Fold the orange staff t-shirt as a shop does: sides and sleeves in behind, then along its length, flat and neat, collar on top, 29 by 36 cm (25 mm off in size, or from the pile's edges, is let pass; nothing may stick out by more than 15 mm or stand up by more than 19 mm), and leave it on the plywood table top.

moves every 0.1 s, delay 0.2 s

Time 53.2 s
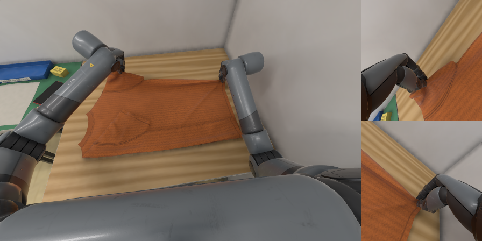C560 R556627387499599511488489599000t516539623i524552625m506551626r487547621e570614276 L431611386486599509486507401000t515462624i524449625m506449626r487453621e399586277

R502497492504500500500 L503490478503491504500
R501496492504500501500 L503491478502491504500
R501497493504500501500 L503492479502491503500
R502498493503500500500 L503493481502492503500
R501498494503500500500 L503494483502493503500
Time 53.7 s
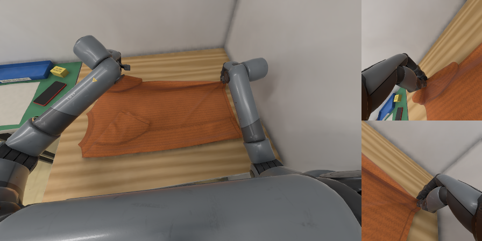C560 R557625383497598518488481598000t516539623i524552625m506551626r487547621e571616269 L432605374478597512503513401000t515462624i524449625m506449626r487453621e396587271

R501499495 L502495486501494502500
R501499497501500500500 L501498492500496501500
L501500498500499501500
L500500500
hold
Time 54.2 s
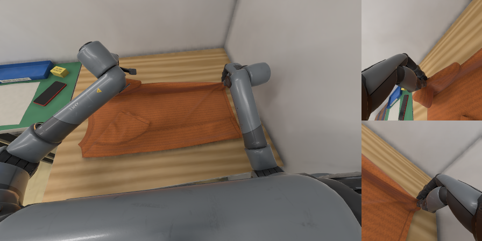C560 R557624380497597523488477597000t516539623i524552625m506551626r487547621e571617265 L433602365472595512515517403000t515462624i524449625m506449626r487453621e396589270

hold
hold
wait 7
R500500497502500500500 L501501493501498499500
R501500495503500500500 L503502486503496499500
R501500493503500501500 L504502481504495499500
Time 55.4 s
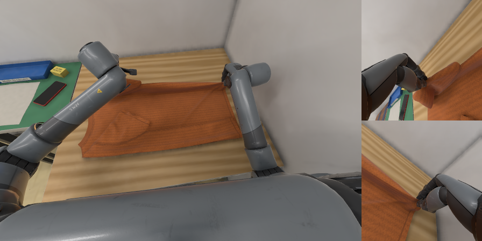C560 R557624380497597523488477597000t516539623i524552625m506551626r487547621e571617264 L433602365472595512514517402000t515462624i524449625m506449626r487453621e396589269

R501500493503500501500 L504503479505494498500
R501502493503500501500 L504505478505493498500
R501502493503500500500 L505507477505493498500e499507484
R501502492503500500500e503501486 L505508476505493498500e499507484
R501502492503500500500e508500486 L504509476505493498500e501508483
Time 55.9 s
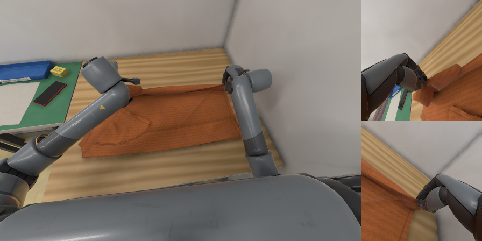C560 R558624377496596529488471595000t516539623i524552625m506551626r487547621e571619258 L435604356473595517525524406000t515462624i524449625m506449626r487453621e395593262

R502502492503500501500e510500487 L504510478504492498500e502509484
R502503493503500501500e509499487 L505511479504492497500
R501504493e505500489 L505513480503493497500
R501504493502500500500 L504514481503493497500
R501504494 L503516483503493497500
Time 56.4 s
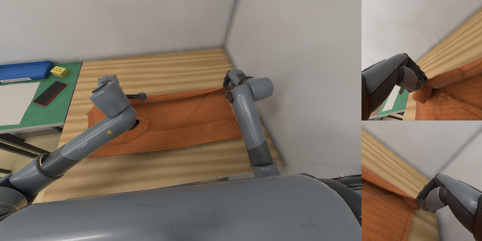C560 R558625373496594534489466593000t516539623i524552625m506551626r487547621e574619251 L438609343475594522539531413000t515462623i524449625m506449626r487453621e396598253

R500504494501500500500 L503517484503494498500
R500505495501500500500 L504519485502495498500
R501506495501500500500 L503519487502495497500
R501506496501500500500 L503518489502495497500
R500505496 L502517491502495498500
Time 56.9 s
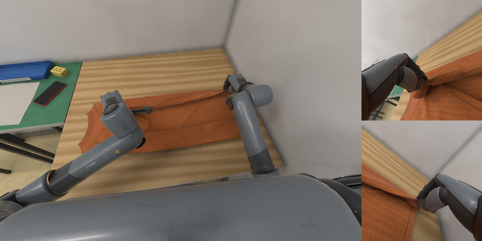C560 R559628370496593537489463592000t516539623i524552625m506551626r487547621e574619246 L440618334477594524551533420000t515461623i524449625m506449626r487453621e398602244

R500505497 L502515493502496498500
R500504498 L501512494502497498500e500500494
L501508496
R500501499
hold
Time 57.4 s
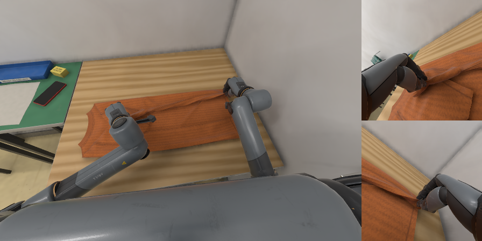C560 R559631368496593537489462592000t516539623i524552625m506551626r487547621e574619243 L441627329479594526559534426000t515461623i524449625m506449626r487453621e400604238

hold
hold
R500500500498500500500t505530486i499482492m500489494r500502500 L500500500498500499500t506470485i498519491m500510494r500498500
R500500500495500500500t503513494i500496497m500501497r499508501 L500501500497500498500t504485494i500506497m500500497r499493500
R500501501493500499500t501492499i501510499m500509498r498518501 L500502500496501497500t503506499i501488501m500488500r498483500
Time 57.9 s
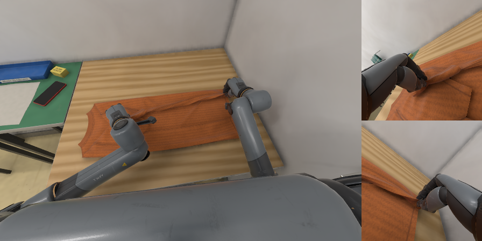C560 R559631368496593537489463592000t516539623i524552625m506551626r487547621e574619242 L441628329479594526559533426000t514461623i524449625m506449626r487453621e400604238

R499501501493500499500t501482500i501514499m500515499r498520500 L500503500495501496500t502516501i502483501m500486500r498481500
R499501500492500499500t501479502i502519500m500515500r499515500 L500503499495501496500t502519501i502482500m500486499
R499501501491500499500t500487501i501513501m500513501r499509500 L500503499495501496500t500512501i501489499m500490499r499492500
R500501501491500499500t500496500i501506500m500507500 L500503499494501496500t500503500i500496499m500495500
R500502501491499499500m500503500 L500503499494501496500
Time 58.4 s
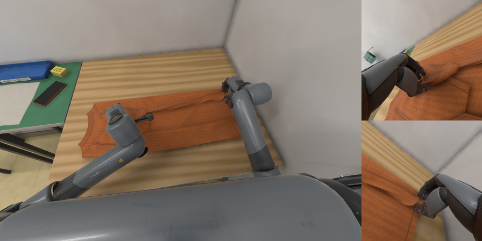C560 R559632367497597524488476596030t517522624i526570624m506568624r485569621e575619248 L441629328486597518559523423027t517476624i525432625m506433625r486432621e400605238

R499502501491499499500t500501500i500499500 L500503500495501496500
R499501500492500499500 L500503500495500496500
R500500500493500499500 L500503499495500496500
R500500500494500499500 L499502499497501497500
hold
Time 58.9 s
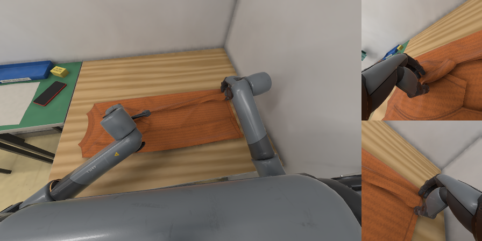C560 R558633367499600508488492599034t517521623i526572625m506573624r485572621e577618256 L442631328494600508560510420030t517477624i526430625m506430625r485430621e401605238

L500500500499500500500
hold
hold
R498501500495500499500 L500501499497501497500
R497502499490500499500 L500502498493502495500
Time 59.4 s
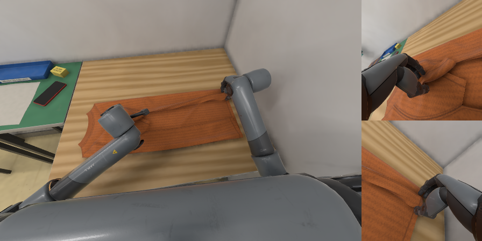C560 R558633367499600504488496599034t517521623i526572625m506573624r485572621e577617259 L442631327496600505559507420030t517477624i526430625m506430625r485430621e401605238

R497502498489500499500 L501502497493502495500
R498501497491500499500 L502501496494502496500
R499500495494500499500 L504500494496502497500
R500499493 L505500493
R500499491498500500500 L506500491499501499500e498498497
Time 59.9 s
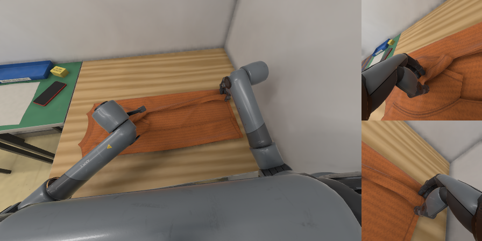C560 R557634365501599488488512599034t517521623i526572625m506573624r485572621e577616266 L443632325503600495557494418030t517477624i526430625m506430625r485430621e401606238

R501500489498500500500 L506500490
R502500488 L507500489499501500500
R502500486499500500500 L509500488499501500500
R502500486498500500500 L510500487499501499500
R502500486 L510500487499502499500
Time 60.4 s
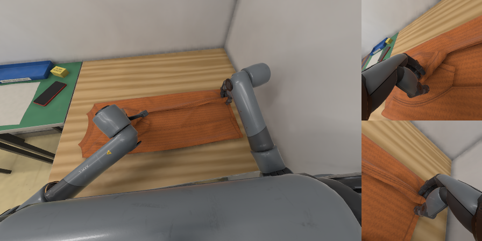C560 R558633360502599485488515598034t517521623i526572625m506573624r485572621e577616263 L446632320505600493555492417030t517477624i526430625m506430625r485430621e401606236

R502500486 L509500489
R502500486499500499500 L508500490500501500500
R501500488 L507500489
R501500490 L506500490499502500500
R500499492 L505500492
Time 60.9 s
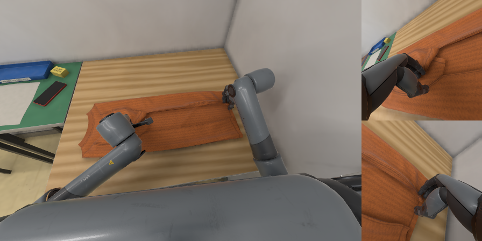C560 R559634352502599483488517598034t517521623i526572625m506573624r485572621e578617257 L451632313505600492553491416030t517477624i526430625m506430625r485430621e402606233

R500499494 L503498494500502500500
R500495495501500501500 L502495495502504501500e502502492
R499490496503500501500 L503491496504505502500e514509484
R499486496505500500500 L504486496506505502500e541522468
R499482495506500500500 L503484496507505503500e568528455
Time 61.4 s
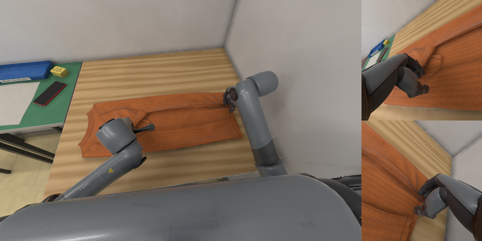C560 R559632348502599484488516598034t517521623i526572625m506573624r485572621e578618253 L453631310503600493548492413030t517477624i526430625m506430625r485430621e402606230

R499480496507500501500 L500487496505504504500e568520459
R498481497507500501500 L499493498e540508479
R498488499504500501500 Le512502494
hold
hold
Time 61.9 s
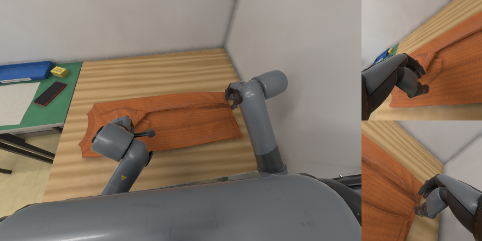C560 R558622347501600496488504599034t517521623i526572625m506573624r485572621e578618250 L454625309499600501542502409030t517477624i526430625m506430625r485429621e428616214

hold
L500500499501500500500
hold
R493500504499500500500 L499498504500499500500
R481500510496500499500 L499495511500497500500
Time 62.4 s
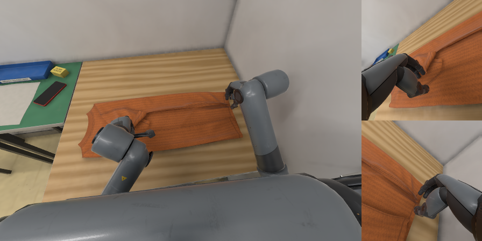C560 R558622347500600496488504599034t517521623i526572625m506573624r485572621e578618250 L454625308499600502542502409030t517477624i526430625m506430625r485429621e429616213

R473501514494499499500 L499494516500495500500
R472502515494499499500 L498495518499495500500
R475501512495500499500 L498495517499495499500
R478501510496500500500 L498495516500495499500
R480502509497499500500 L498495515500495500500
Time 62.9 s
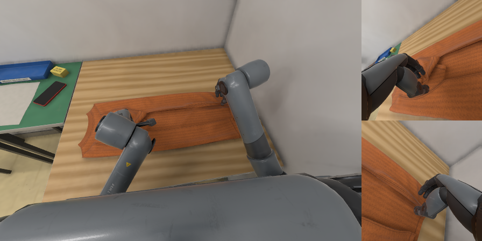C560 R547622352502599488487512598034t517521623i526572625m506573624r485572621e575618260 L453623315499600501548501413030t517477624i526430625m506430625r485429621e432619221

R483502508498499500500 L499497516500495500500
R486503507498500500500 L499498516500495500500
R489503505 L499498515500496500500
R492506503 L499498515500495500500
R494512501 L499499516499495499500
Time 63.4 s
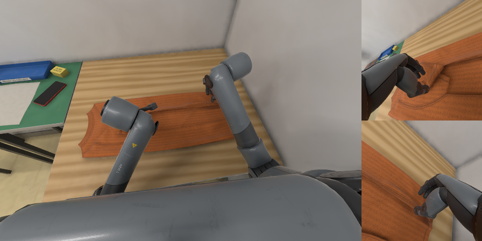C560 R537624357502598483487518598034t517521623i526572625m506573624r485572621e570616269 L452621324500600501557501418030t517477624i526430625m506430625r485429621e437621232

R496517501 L500500517499495499500
R497519501 L499501518498494498500
R498516500 L499502519497494497500e507498523
R499509499 L499503518496494497500e506497523
R500503498 L500503517496495497500
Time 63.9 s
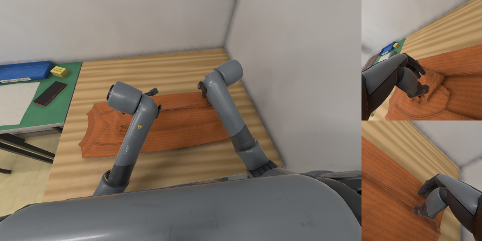C560 R534632357502598483487518598034t517521623i526572625m506573624r485572621e569617268 L452621334503600498565496424030t517477624i526430625m506430625r485429621e442621243

R501500495 L500504516497495497500
R501500491 L500504512497496497500
R502500488 L500504508498497498500
R502500487 L501506505
R502500486 L501510502
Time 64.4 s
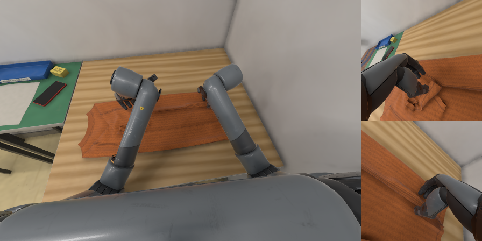C560 R534633355502598483487517598034t517521623i526572625m506573624r485572621e569618265 L452623342509599491571487431030t517477624i526430625m506430625r485429621e446619254

R502500485 L501513500
R502500485 L501515499e494502493
R502500486 L501514499e489501495
R502500487 L501510499500500499500e489500497
R502500489 L502506499e491500499
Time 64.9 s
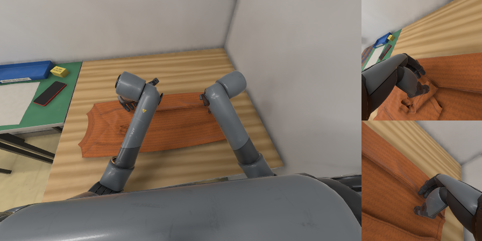C560 R535633347502599483487517598034t517521623i526572625m506573624r485572621e571619258 L452630343509599491572487432030t517477624i526430625m506430625r485429621e445619253

R502500491 L505502497e493500499
R502499494 L508500495e492499500
R502497497 L511500494e490499500
R504491501 L512500492e489499501
R508484503 L514500491e492499500
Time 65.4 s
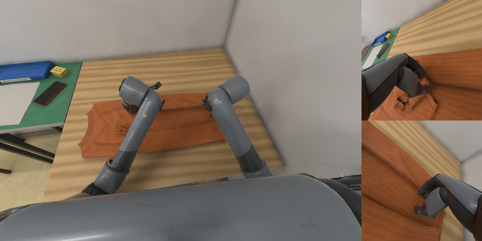C560 R537633342502599483487517598034t517521623i526572625m506573624r485572621e572619253 L455632341510599491572486431030t517477624i526430625m506430625r485429621e440619252

R512481504 L515500490
R514482505 L517500489500501500500
R514486506 L517500489
R512493506 L517500490
R511498506 L516500490500501500500
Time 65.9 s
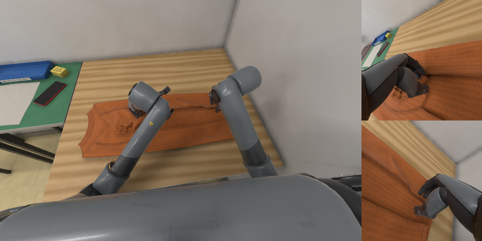C560 R542624344502599483487517598034t517521623i526572625m506573624r485572621e573619257 L463632336510599491571487431030t517477624i526430625m506430625r485429621e438619251

R511500507 L514500490
R510500509 L513500492
R510500510 L511500493500501500500
R510501510 L507500495
R510501511 L504499497500501500500
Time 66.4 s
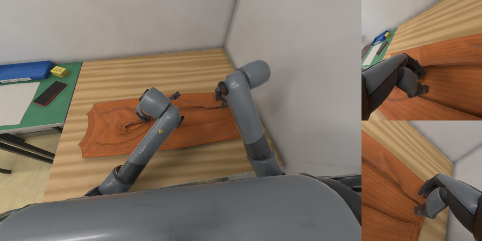C560 R548623348502598483487517598034t517521623i526572625m506573624r485572621e574618260 L472632331510599491570487430030t517477624i526430625m506430625r485429621e441620249

R509501512 L503496498500502500500
R509501513 L502492498501504501500
R509502514 L501487499502505502500
R509502515 L501483499503505503500
R509502516 L501481499504506503500
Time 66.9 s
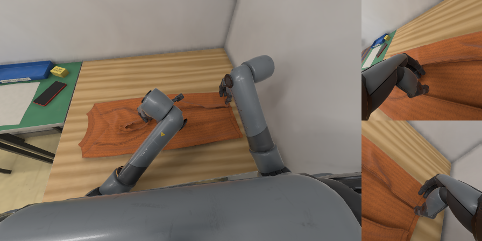C560 R554624355502598483487518598034t517521623i526572625m506573624r485572621e576616264 L474630329508599492567489427030t517477624i526430625m506430625r485429621e442620248

R508503517 L501480499504507503500e492498508
R507503513 L501483499503505503500e493498508
L500492499
hold
hold
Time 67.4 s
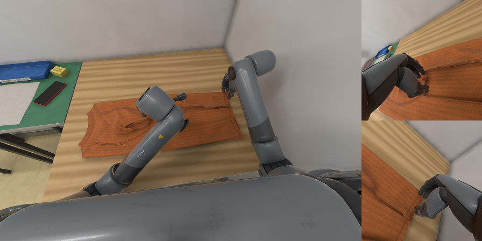C560 R558625363502598482487518598034t517521623i526572625m506573624r485572621e577614270 L474620329502600498560497420030t517477624i526430625m506430625r485429621e439619252

hold
R499504499499500499500
R498508498497500499500
R498511496496500500500
R498511496496500500500
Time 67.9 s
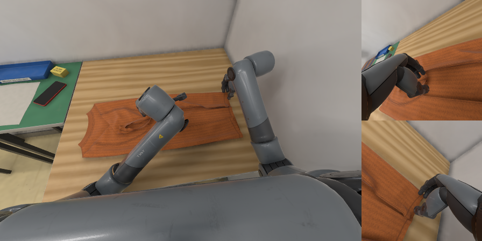C560 R558627362503598481487519597034t517521623i526572625m506573624r485572621e577614270 L474620329502600498560497420030t517477624i526430625m506430625r485429621e439619252

R498511496496500499500
R498509497496500499500
R499505498
hold
hold
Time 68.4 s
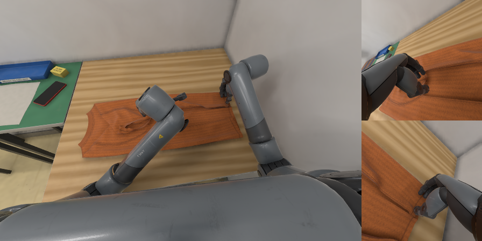C560 R557632360504597474487526596034t517521623i526572625m506573624r485572621e576615270 L474620329502600498560497420030t517477624i526430625m506430625r485429621e439619252

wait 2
R500501500
hold
R500501500
R500501500
R500502500
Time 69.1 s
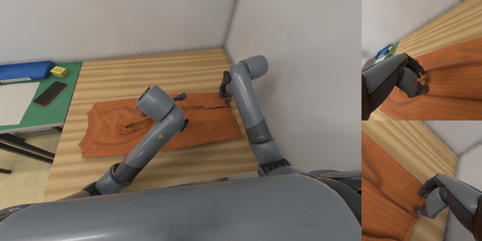C560 R557632360504597474487526596034t517521623i526572625m506573624r485572621e576615269 L474620329502600498560497420030t517477624i526430625m506430625r485429621e439619252

hold
R500501499
R500501499
R500501500
R500501500
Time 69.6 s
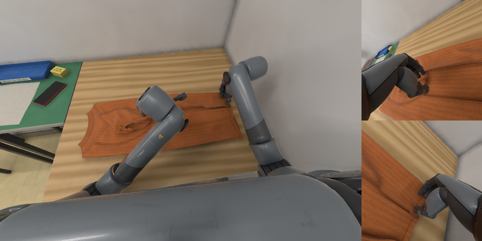C560 R557633360504597474487526596034t517521623i526572625m506572624r485572621e576615269 L474620329502600498560497420030t517477624i526430625m506430625r485429621e439619252

hold
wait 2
R499500501m500499500
R499501502
R500501504
R500501505m500500501
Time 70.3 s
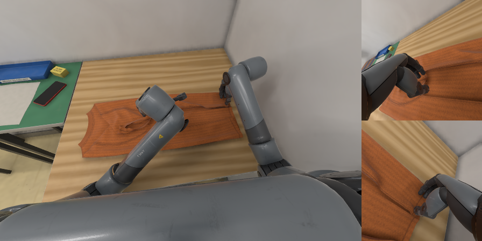C560 R557634360504597474487526596034t517521623i526572625m506572624r485572621e576615269 L474620329502600498560497420030t517477624i526430625m506430625r485429621e439619252

R499501505
R499502505
R499501505i500501500m500501500
R499500505
R499501505m500502500
